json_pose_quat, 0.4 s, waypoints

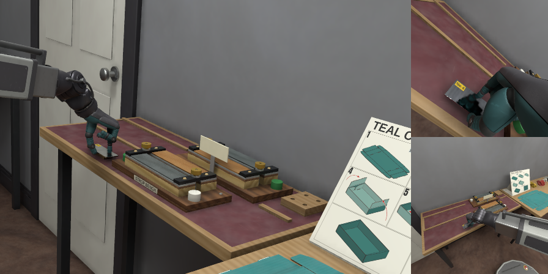R 545 421 20, 2 1 -100, 96 28 2, 15, tips 15 22 122, 15 72 123, 7 32 70, -8 28 65, -16 31 57. Base. Camera 200 -1090 527, 39 88 -28, 92 -38 9
{"arm": {"position": [0.545, 0.421, 0.020], "rotation": [0.005, 0.598, 0.801, 0.008], "gripper": 0.015, "thumb": [0.015, 0.022, 0.122], "index": [0.015, 0.072, 0.123], "middle": [0.007, 0.032, 0.070], "ring": [-0.008, 0.028, 0.065], "little": [-0.016, 0.031, 0.057]}, "base": [0.000, 0.000, 0.000]}

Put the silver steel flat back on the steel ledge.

{"arm": {"gripper": 0.018, "thumb": [0.015, 0.020, 0.122], "index": [0.016, 0.074, 0.123]}}
